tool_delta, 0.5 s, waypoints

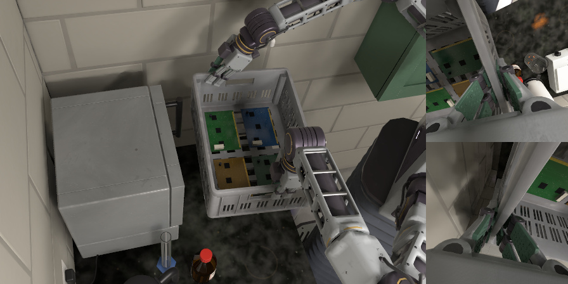R 88 1036 904, -49 87 -6, 15 1 -99, 10. L 266 1047 537, -2 100 0, 15 0 -99, 10. Camera 1467, 7 84 54, 100 -8 0

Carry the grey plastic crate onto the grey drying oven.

R442529406499500499490 L464525391500499500491
